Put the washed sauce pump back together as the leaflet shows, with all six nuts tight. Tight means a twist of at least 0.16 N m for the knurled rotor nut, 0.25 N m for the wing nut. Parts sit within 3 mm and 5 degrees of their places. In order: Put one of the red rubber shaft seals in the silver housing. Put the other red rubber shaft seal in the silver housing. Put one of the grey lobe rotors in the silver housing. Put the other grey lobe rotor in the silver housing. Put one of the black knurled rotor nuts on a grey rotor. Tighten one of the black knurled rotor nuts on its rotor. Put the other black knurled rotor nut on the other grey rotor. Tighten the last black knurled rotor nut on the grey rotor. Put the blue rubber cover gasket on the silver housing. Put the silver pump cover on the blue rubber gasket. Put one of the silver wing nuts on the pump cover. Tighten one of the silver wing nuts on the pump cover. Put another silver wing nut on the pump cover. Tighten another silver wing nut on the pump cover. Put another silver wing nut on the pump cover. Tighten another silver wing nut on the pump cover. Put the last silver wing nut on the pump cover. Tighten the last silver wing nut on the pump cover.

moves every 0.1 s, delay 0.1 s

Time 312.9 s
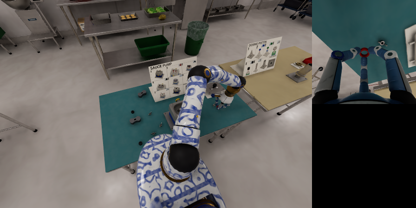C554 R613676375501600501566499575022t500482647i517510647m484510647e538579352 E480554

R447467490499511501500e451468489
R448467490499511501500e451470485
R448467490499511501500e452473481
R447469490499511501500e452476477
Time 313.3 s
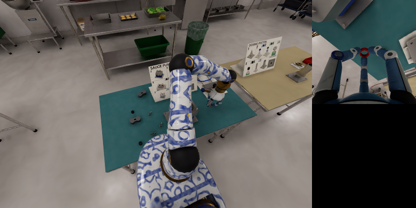C554 R590661371501600502578498563022t500482647i517510647m484510647e516565345 E480554

R445473490499512501500e452479474
R442483490498512501500e452485473
R440495489499511501500e452492472
R440504489499511501500e454498472
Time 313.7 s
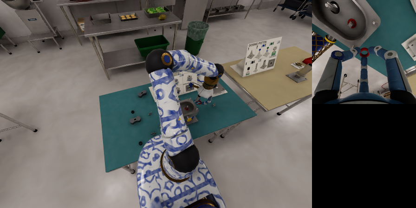C554 R565652366501600501588499548022t500482647i517510647m484510647e494558333 E480554

R442508489499510501500e457501473
R454510492499508501500e467504479
R470510495499506501500
R486507497t500504498i495499498m504496498
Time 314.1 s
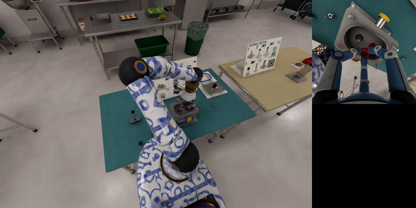C554 R543656362501600501593499536022t500482647i517510647m484510647e479559323 E480554

R496502499500501501500
R499500500
hold
Ri497497498m504497498
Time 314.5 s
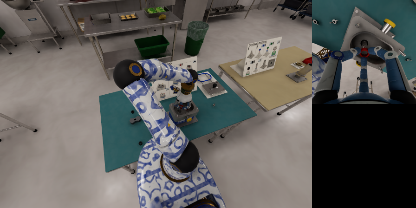C554 R541657362500600500594500534021t500482647i516511646m484509647e478559323 E480554

hold
R500501500
R500505501
R500509501
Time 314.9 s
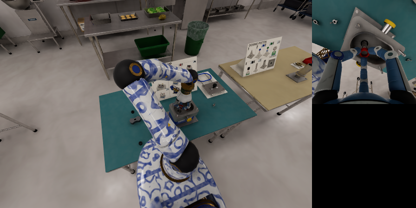C554 R540657362500600500594500534021t500482647i517510646m483509647e478559323 E480554

R500511500
R500512500
R500512500
R500513500
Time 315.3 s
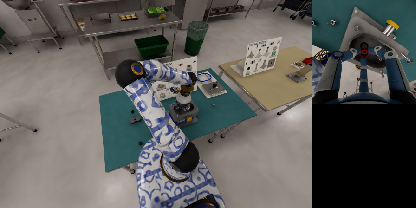C554 R540663362500600500594500534021t500482647i517510646m483509647e479561326 E480554

R500513500
R500511500
R500509500m505498499
R501506500
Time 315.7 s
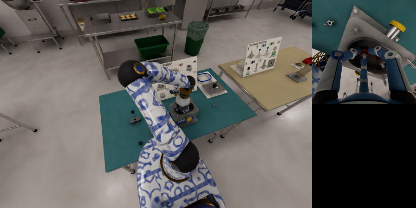C554 R540668362500600500594500534021t500482647i517510646m483509647e480563329 E480554

hold
hold
Rm505497497
hold
